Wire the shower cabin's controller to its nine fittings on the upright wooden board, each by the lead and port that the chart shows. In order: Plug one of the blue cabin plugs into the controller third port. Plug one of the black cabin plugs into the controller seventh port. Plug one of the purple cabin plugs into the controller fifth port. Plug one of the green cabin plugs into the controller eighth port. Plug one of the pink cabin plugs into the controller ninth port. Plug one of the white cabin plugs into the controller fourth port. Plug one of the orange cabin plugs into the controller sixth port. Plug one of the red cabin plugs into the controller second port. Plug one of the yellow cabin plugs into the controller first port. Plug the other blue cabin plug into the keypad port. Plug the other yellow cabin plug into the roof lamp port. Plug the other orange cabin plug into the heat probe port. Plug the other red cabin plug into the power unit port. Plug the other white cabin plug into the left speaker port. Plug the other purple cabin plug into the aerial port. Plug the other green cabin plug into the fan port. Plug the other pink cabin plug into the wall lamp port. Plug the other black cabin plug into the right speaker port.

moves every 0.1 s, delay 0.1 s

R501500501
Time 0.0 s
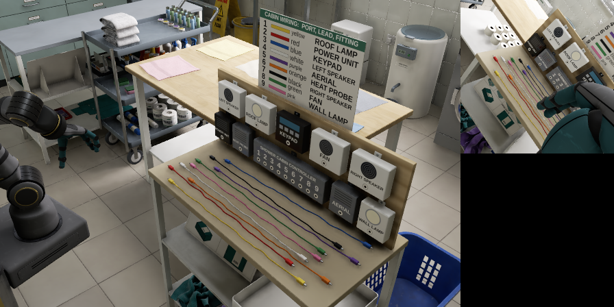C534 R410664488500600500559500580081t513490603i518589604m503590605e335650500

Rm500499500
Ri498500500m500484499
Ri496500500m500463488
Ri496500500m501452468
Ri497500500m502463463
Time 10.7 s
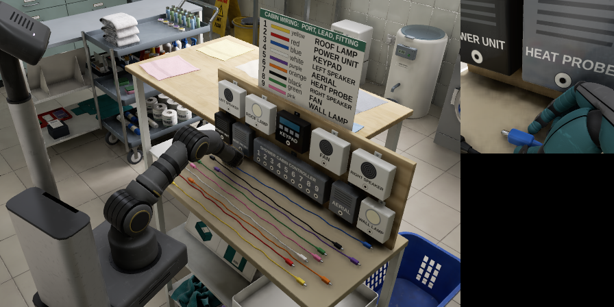C534 R503760620455576547572500570008t514524605i513554606m505537562e478677524

Rt499506500i500494500
Rt499506500i501494500
Rt499503499i500497499
Rt499506497i501494497m500500499
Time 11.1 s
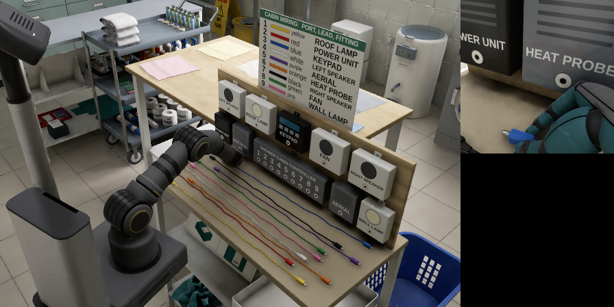C534 R503760620455576547572500570002t514528606i513550606m505537562e478677524

Rt500510496i502490496m500500497
Rt500512496i502489496
hold
Rm500500497
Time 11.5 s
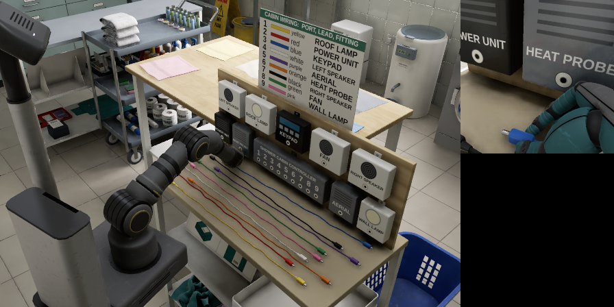C534 R503760620455576547572500570001t514529605i514549605m505537560e478678524

hold
hold
R500490499499504500500m500500497
R499480496499508500500
R498471490497515501500t500510497i501491497
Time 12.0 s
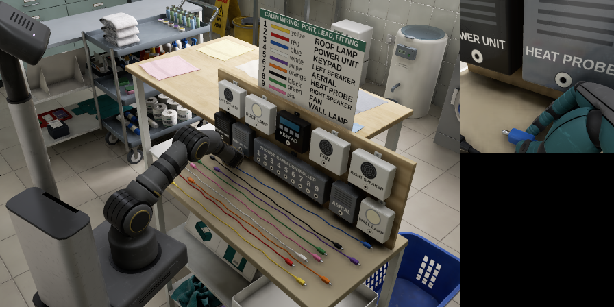C534 R503759620456577547573500568001t514529605i514549605m505537556e478675524

R498470482495521502500t500507498i501495498m500500498
R499473475492527504500t500505499i501496499
R500477469490532506500t500506498i501494498
R502479466490535506500t500508498i501492498
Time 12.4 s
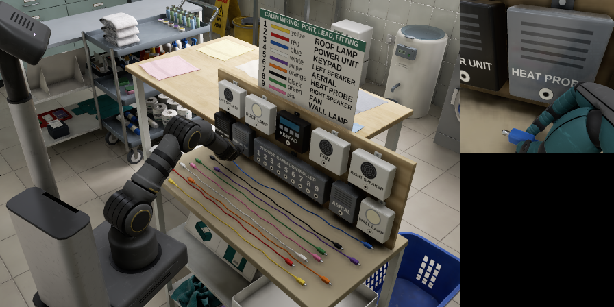C534 R503751616464578551585504553002t514529605i514549605m505537554e471666522

R503481465490536506500t501509497i501491497m500501499
R507483464492537504500t501510497i502490497
R512485464493538502500t501511496i502489496
R518489463496538499500
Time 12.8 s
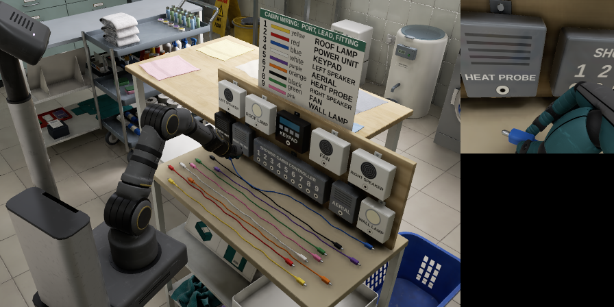C534 R505745605479582554598514517001t514529605i514549606m505538553e457656520

R523493463498538496500t501511496
R528496463500537493500
R532499464502537490500
R535501465503537488500
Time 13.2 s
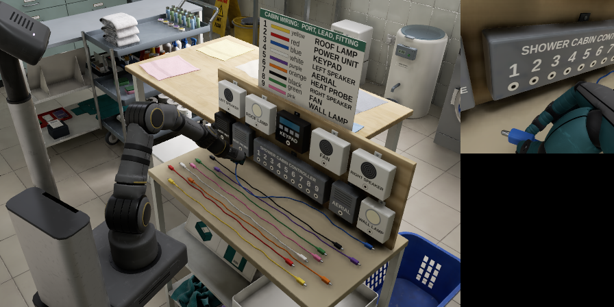C534 R512743594504584555596512475001t514530604i514549605m505538553e447655522

R537503468503536487500
R539505478503533488500
R539507489502529490500
R534509501502521494500
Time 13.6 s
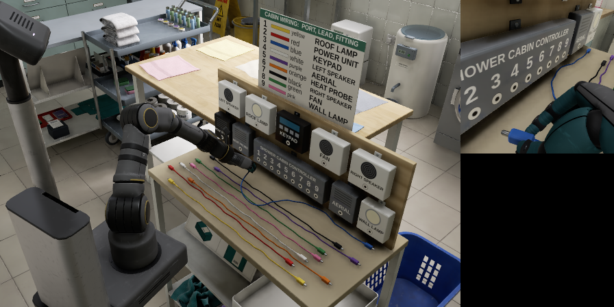C534 R526744583538579549577502437001t514530604i514549605m505538553e444663530

R526508507501514497500
R516506507
hold
R503501502500501500500t502510497i501490496m500500499
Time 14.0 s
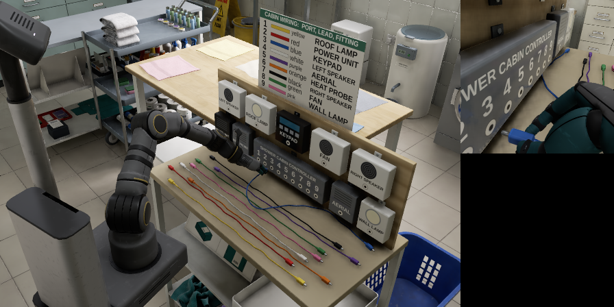C534 R534746584548577543566500425001t514530604i514549605m505538553e448670534

Rt502506498i500493497
Rt502505499i500495499m500500501
Rt500505499i500495499m500499502
hold
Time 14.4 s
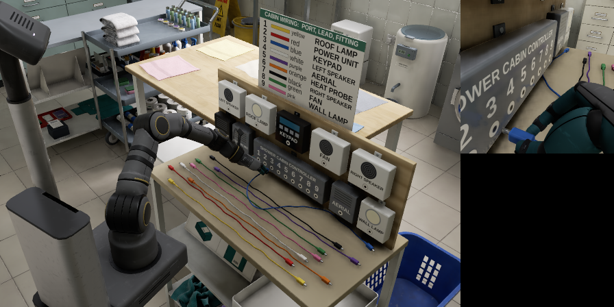C534 R535746585548577542566500425002t515529604i513549605m505538553e449670535

R502499501m500499502
R505499503
R507500505
R507500505e502507503
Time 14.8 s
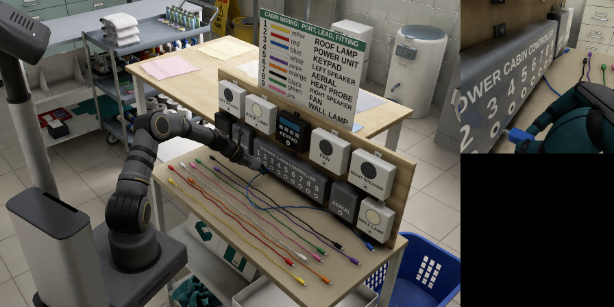C534 R536746586548577542566500425001t515529605i513550606m505537555e450671535

R506500505
R505500504
R504500503
Rt501506498i501493497
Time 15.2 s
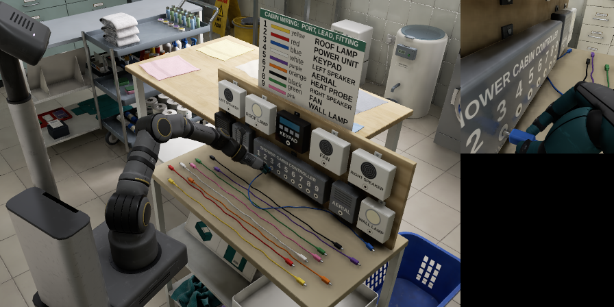C534 R537746587548577542566500425001t514529605i513550606m505537555e450673536

Rt502507498i501492497
Rt503508498i502491497m500501499
Rt503509497i502490497m500501498
Rt503511496i502489496
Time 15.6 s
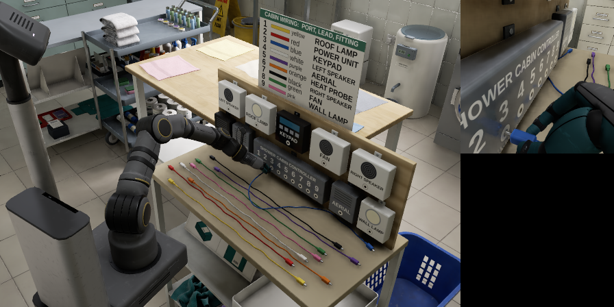C534 R538746587548577542566500425001t513529604i513549605m505537555e451673536

R502500501500501499500t503517494i503483493
R503500503500503499500t504526488i505474487
R503500504500506500500t505529485i506471483
R504500505500507500500t505529485i504470482e511508501
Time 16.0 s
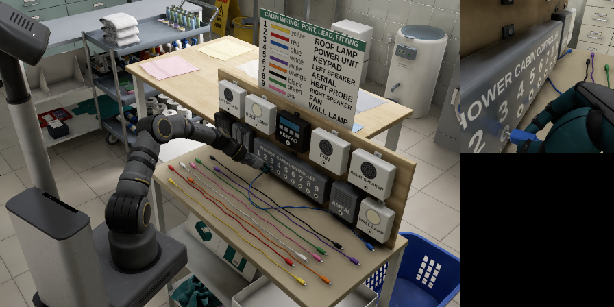C534 R538746587549577541565500424000t513531604i515549605m505538554e451674536

R504501504501506500500i506470483m500500499e512507500
hold
Rt507528485
hold
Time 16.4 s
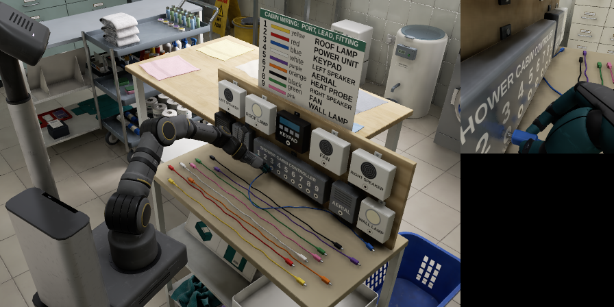C534 R538746588552576538559500420000t512531604i513549605m505538553e453676536

hold
R504500503500501500500
R505500505500502500500
R507500506500504500500
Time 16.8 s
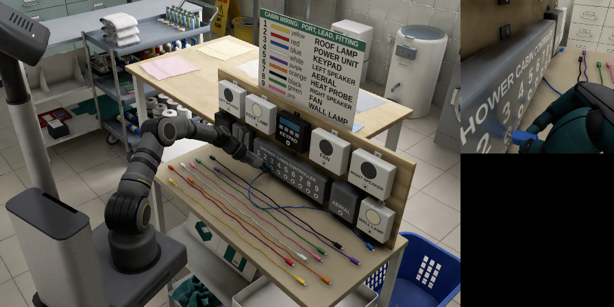C534 R538746588552576538559500419000t512531604i513549605m505538553e454676536

R508500507500505500500
R508501507500504500500
R508501507500503500500
R506501505t510527486
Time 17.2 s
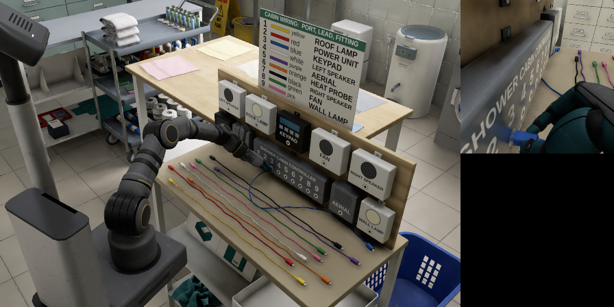C534 R539746589554577535555500417000t511532603i513549605m505538553e456679537

hold
hold
hold
R502500501t508521491i505477489
R499500498t503507498i501492498
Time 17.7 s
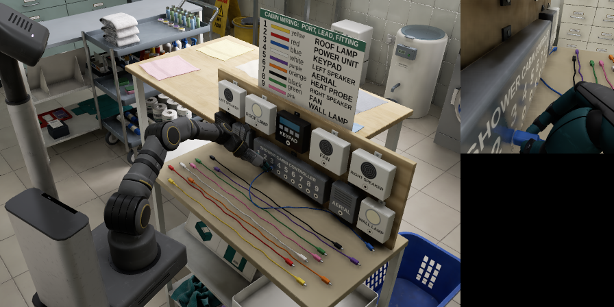C534 R539746590554577534553499416000t511532603i513550605m505538553e456680537

R499500498t500499500i500501500
Rt500499500i500501500
R500500499t500499500i500501500
Rt500498500i500502500
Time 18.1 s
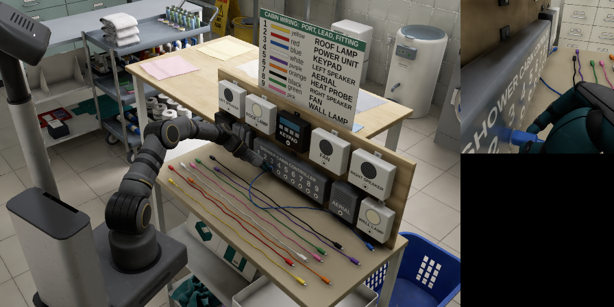C534 R539746589554577535554500416003t511529604i513552606m505538553e455679537

Rt500497499i500503499
Rt500497499i500503499
Rt500497500i499501500m500500502
R497496498t501498501m500499504
R491489494i500499500
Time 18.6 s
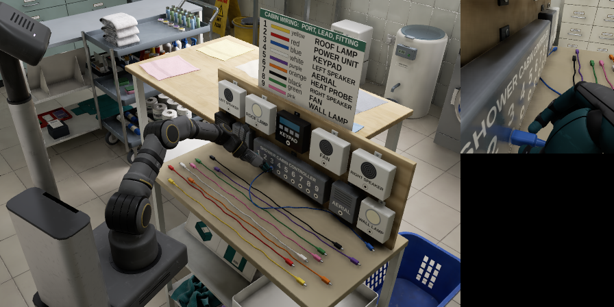C534 R539746589554577534554500416007t511526603i513555605m505538553e455678537

R482482493500495500500i500499500m500499506
R473479495500487500500m500500504
R466480500500478500500t501499500m500500504
R462484505500470500500m500501503
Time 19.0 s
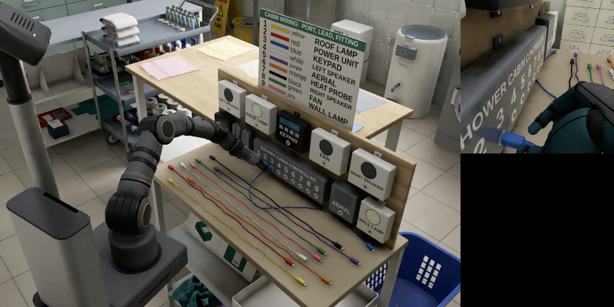C534 R533741587552576539560500420007t512525604i513554606m505536559e449668533

R461488509500466500500m500500502
R461490511500464501500m500500502
R462492513500463501500
R463492515500462501500
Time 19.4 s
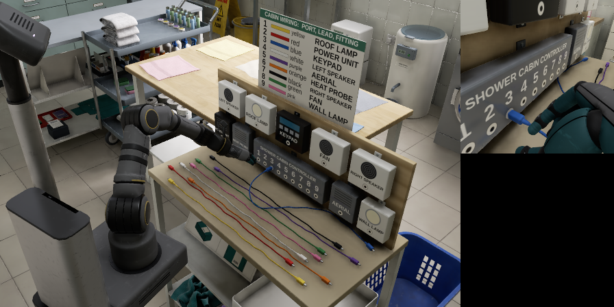C534 R521737590537576553582499443008t512524604i513554606m505536561e442659527

R467495515500465501500
R473497515500470501500
R479500513500476501500
R482502513499478501500
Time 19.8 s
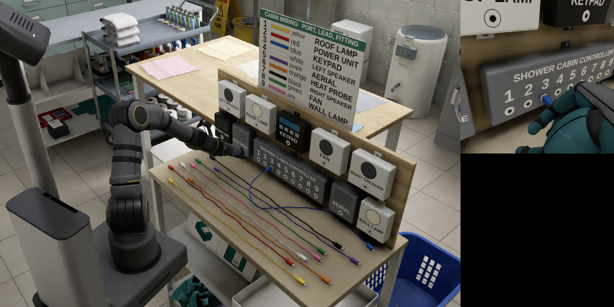C534 R509735595514576563598500479008t512524604i513554606m505536562e437654521

R482505517499475501500
R480506525499470500500
R479507533501465500500
R479507540501462500500
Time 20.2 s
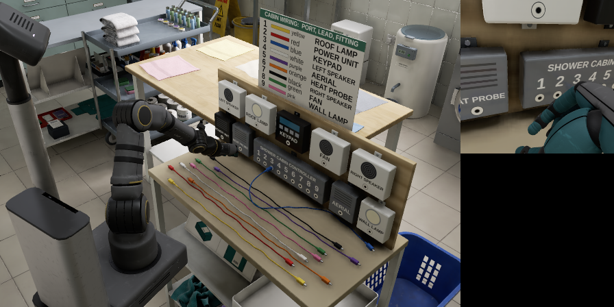C534 R502737599496577563600501506008t512524604i513554606m505536562e443652518

R480510543502461500500
R482512544502462500500
R487519540502467500500
R494527533502474501500
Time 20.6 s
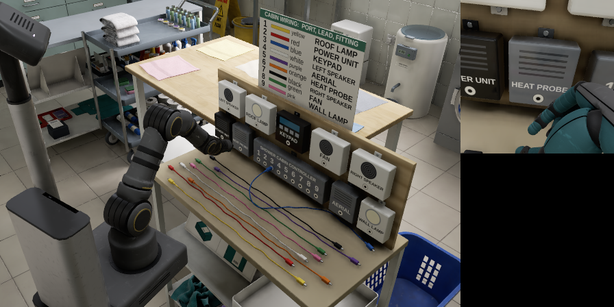C534 R493742613468578554586501550008t512524604i513554606m505536562e470659516

R501531523502483501500
R504529514
R504520507
hold
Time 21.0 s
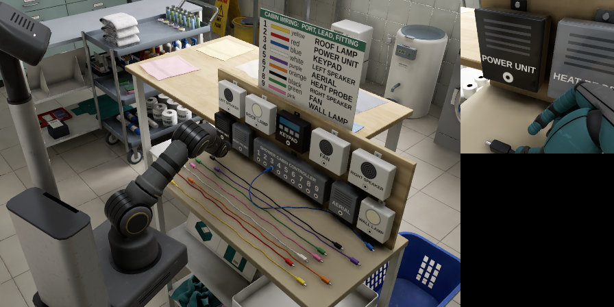C534 R491751620458577548576501566008t512524604i513554606m505536562e480670517

hold
hold
hold
R497504505501501500500
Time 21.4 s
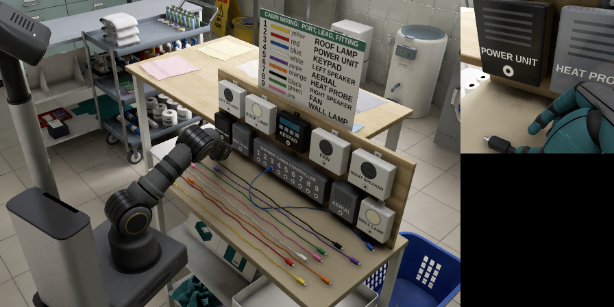C534 R492753621457577548575500566008t512524604i513554606m505536562e482673517

R492509510500502500500
R489515514
R489518514500501499500
R492516511
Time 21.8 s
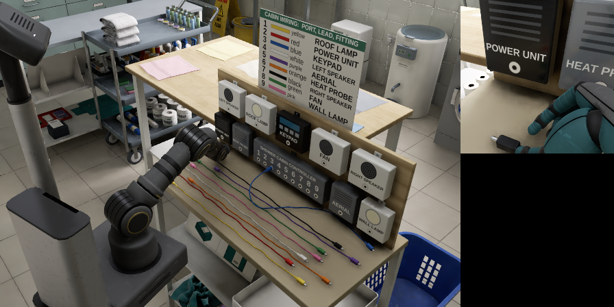C534 R489756624458577549576500565008t512524604i513554606m505536562e480674520

R495512507
hold
R499502501
hold
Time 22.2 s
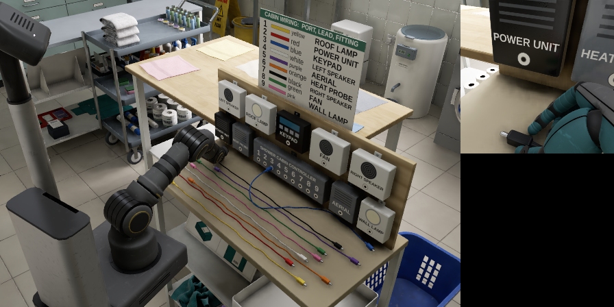C534 R488760626459577549576499565008t513524604i513554606m505536562e478677524

Rt500502501i501496500
Rt500504500i501494500
hold
Rt499505500i500494500
Rt499501500i500497500
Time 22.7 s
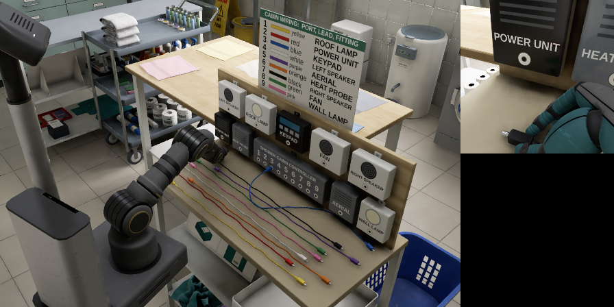C534 R487760626459577549576499565004t514527605i513549606m505536562e478677524

Rt499504499i500495498
Rt500508497i502491496m500500498
Rt500512496i502489495m500500497
Ri502490496
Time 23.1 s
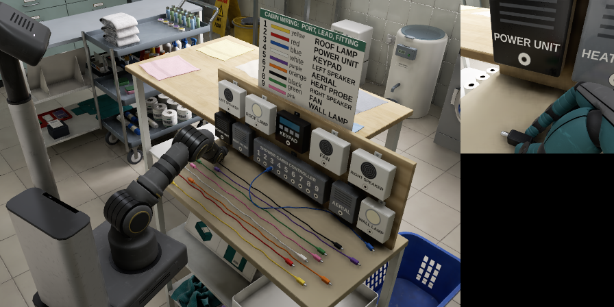C534 R488760627459577549576499565002t514527605i513548605m505536562e478677524

Rm500500497
Rm500500497
hold
hold
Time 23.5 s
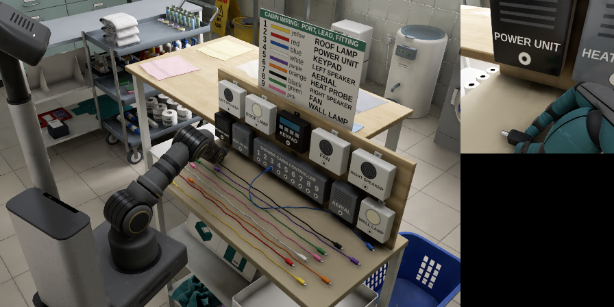C534 R487760626459577549576499565002t514527604i514547605m505537557e478677524

R500491498500503500500t500512496i502490496m500500497
R501480495500507500500
R505468485500514500500t500510497i501491497
R512460474500521500500t500506498i499494498m500501498
